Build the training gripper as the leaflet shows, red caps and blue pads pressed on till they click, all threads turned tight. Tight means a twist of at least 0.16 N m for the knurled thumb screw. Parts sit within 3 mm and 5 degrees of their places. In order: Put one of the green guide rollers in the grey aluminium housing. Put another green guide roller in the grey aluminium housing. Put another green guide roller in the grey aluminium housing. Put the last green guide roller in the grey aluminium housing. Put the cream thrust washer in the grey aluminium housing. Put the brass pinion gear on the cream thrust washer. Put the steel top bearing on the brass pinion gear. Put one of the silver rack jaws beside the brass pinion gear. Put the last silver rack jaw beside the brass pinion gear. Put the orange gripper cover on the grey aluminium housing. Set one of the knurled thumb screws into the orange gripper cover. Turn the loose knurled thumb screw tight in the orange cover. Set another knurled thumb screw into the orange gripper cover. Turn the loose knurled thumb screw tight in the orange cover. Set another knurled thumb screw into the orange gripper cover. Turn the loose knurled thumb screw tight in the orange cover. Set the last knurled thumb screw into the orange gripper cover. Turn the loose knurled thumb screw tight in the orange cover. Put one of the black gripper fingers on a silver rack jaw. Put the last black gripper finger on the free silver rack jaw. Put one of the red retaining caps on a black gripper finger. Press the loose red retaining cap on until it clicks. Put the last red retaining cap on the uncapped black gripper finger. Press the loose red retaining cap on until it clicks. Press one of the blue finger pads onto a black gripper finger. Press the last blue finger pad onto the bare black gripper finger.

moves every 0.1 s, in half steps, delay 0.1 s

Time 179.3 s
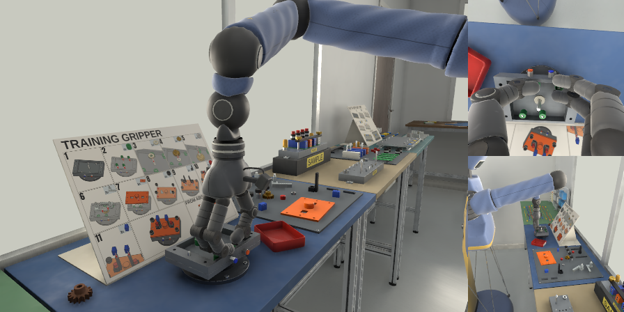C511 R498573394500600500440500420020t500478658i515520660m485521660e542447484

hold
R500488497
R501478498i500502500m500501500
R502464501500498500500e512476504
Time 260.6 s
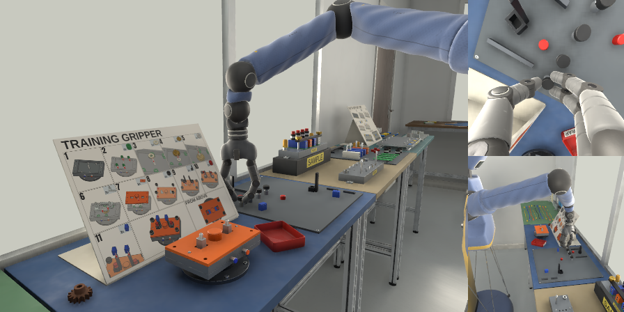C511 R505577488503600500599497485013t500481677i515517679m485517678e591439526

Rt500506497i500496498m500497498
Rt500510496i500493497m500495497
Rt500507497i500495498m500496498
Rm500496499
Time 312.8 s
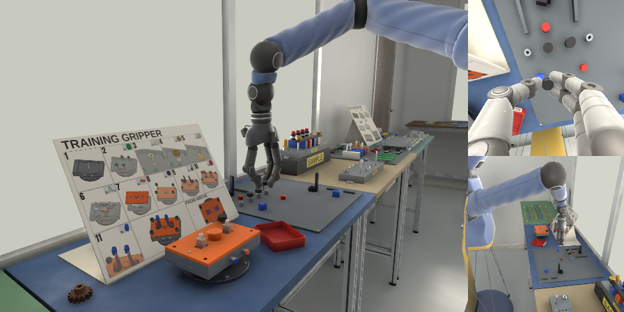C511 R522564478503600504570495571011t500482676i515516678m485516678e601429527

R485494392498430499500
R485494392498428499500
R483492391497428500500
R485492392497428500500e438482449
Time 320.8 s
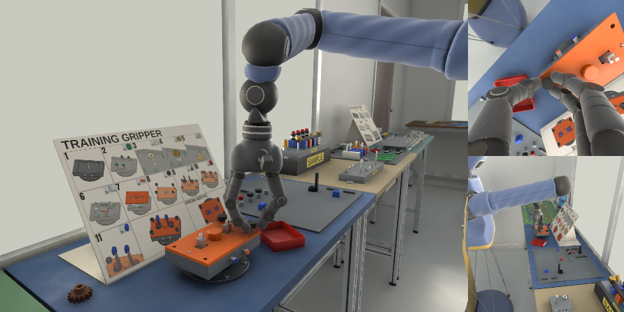C511 R511567412496600500401496486017t500479677i515519678m485518679e558450505

Rt500497500i500507500m500506499
Rt500498500i500505500m500503499
Ri500501500
R500498497500496500500
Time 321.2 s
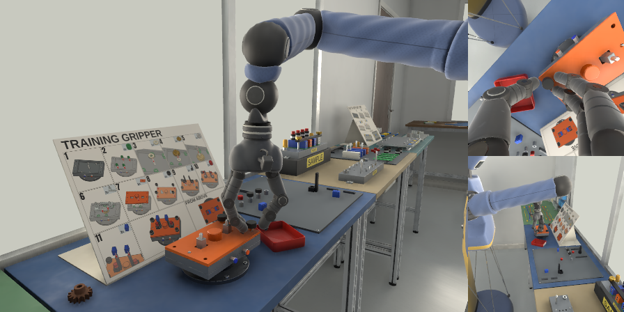C511 R511567412496600500401496486026t500476677i515524678m485523678e558450505

R500496497500468500500
R501492498501432498500
R500492500503412500500e508486503
R497494500502410501500e509482502
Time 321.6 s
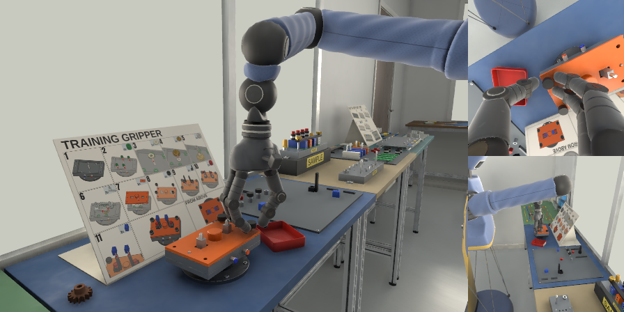C511 R511566412497600499416497446025t500476677i515523678m485523678e559449505

R498496499500408500500
R498496499500408500500
R497498500500408500500e504484495
R497498498502408501500
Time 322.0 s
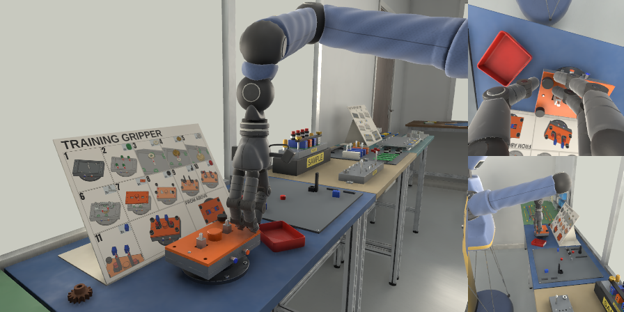C511 R510566413499600497470496405025t500476677i515523678m485523678e560445505

R498496496502406501500
R500498497501404498500e499482492
R497498498501406498500
R496496495500404500500
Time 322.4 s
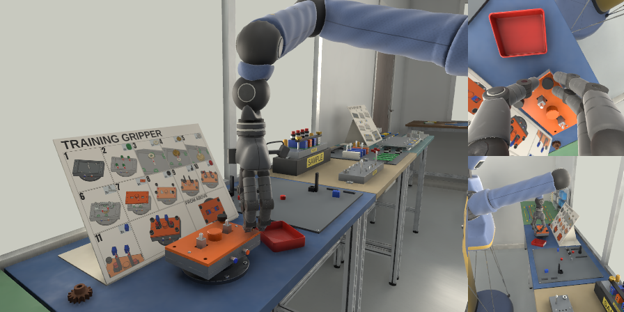C511 R510566412501600497539497408025t500476677i515523678m485523678e559440502

R498498496502404501500e495476484
R498498496502404501500
R499496494500404500500
R499498494500404500500e496474479
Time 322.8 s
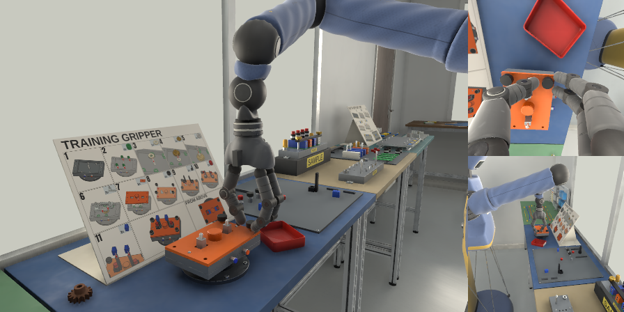C511 R509565412503600499590497458025t500476677i515523678m485523678e558435498

R499498494502404501500
R501496493502402501500
R502498494500400500500e497476480
R501498496500400500500
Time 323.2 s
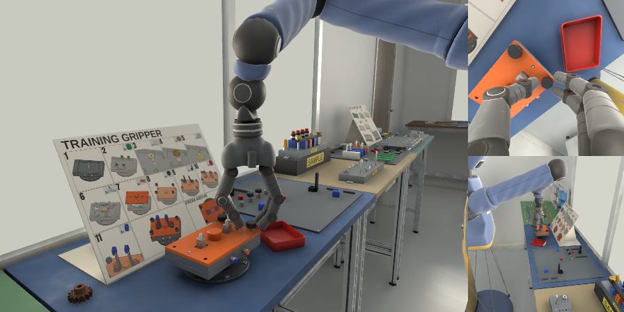C511 R509565411503600501596497529025t500476677i515523678m485523678e557428493

R502496494502398501500
R504496495502400501500e500472480
R504496495500400500500
R504498495501400498500e502474481
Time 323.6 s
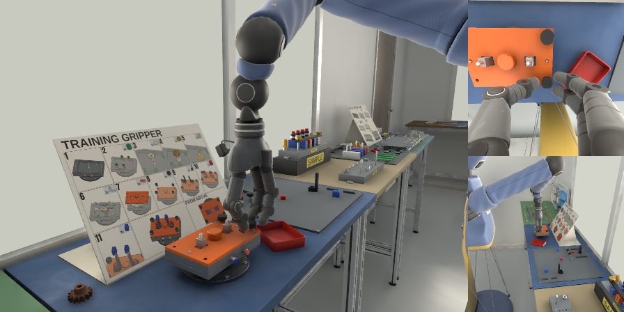C511 R510565411501600503549497587025t500476677i515523678m485523678e557422488

R502498497502400501500
R502498497502400501500
R504498498500402500500e507478491
R504498498500402500500
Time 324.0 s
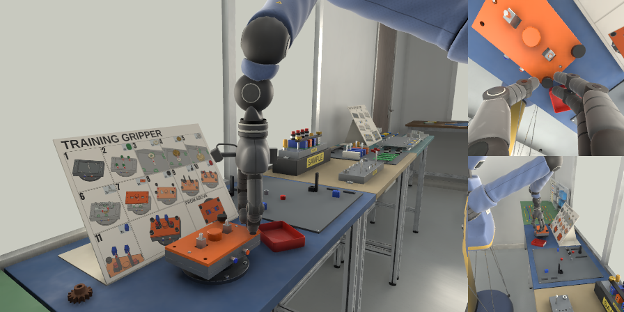C511 R510565411499600504477496597025t500476677i515523678m485523678e558416484

R504500498500404500500
R503502500500404500500e507484491
R502502501500416500500t500505500i500496500m500496500
R501500498500452500500
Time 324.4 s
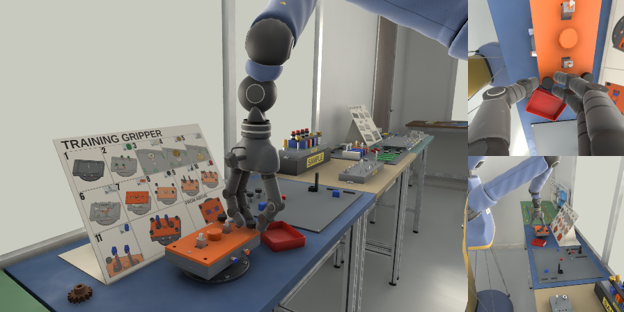C511 R511566411497600502420496560024t500476677i515523678m485523678e559412482

Rt500505500m500496500
Rt500505500i500496500m500495500
Rt500505500i500496500
Rt500501500m500496500
